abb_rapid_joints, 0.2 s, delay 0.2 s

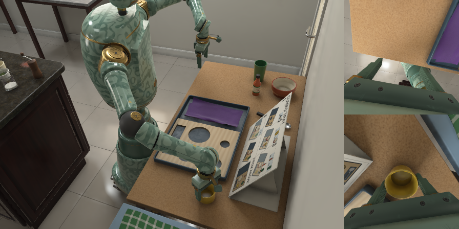R joints 67 66 -89 65 -112 76 -158, 444 -549 37, 0 -1 -100, -69 -72 1, 74. L joints 99 49 -108 122 112 -91 86, 380 202 167, 0 0 -100, -24 -97 0, 100. Torso joints 399. Base. Camera 485 -1242 1111, -15 72 -68, 99 14 -8
T_ROB_R: MoveAbsJ [67.4,65.8,-88.6,65.0,-112.0,75.9,-158.0], vmax, fine, tool0;
T_ROB_R: g_MoveTo 74.4;
T_ROB_L: MoveAbsJ [98.5,49.3,-107.7,122.3,111.6,-91.2,86.1], vmax, fine, tool0;
T_ROB_L: g_MoveTo 99.9;
Set_torso [399.3];
Set_base [0.0,0.0,0.0];

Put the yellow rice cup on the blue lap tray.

T_ROB_R: MoveAbsJ [72.3,73.2,-88.9,82.0,-117.8,82.4,-150.1], vmax, fine, tool0;
T_ROB_R: g_MoveTo 70.8;
T_ROB_L: MoveAbsJ [98.6,49.4,-107.7,122.3,111.6,-91.2,86.1], vmax, fine, tool0;
Set_base [0.2,0.2,0.0];
